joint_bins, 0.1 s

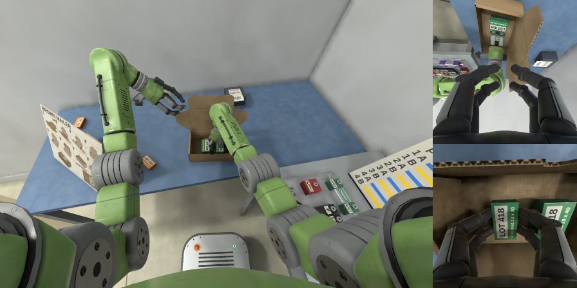R joints -18 19 48 21 34 -107 -39, 586 -37 27, 0 0 -100, 0 100 0, 38, tips 18 -27 146, 18 28 146, -18 28 146, -18 -27 146. L joints 11 14 72 33 104 -148 -100, 599 130 309, 12 -63 -77, 98 18 0, 19, tips 18 17 146, 18 -17 147, -18 -17 147, -18 17 147. Torso joints 732. Base. Head -2 56. Camera 106 -2 766, 56 -2 -83, -3 -100 0

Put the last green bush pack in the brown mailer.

128 128 128 128 128 128 128 47 128 128 128 128 128 128 128 128 128 128 128 128 128 128 128 128 128 128 128 37 128 128 128 128 128 128 128 128 128 128 128 128 128 128 128 128 128 128
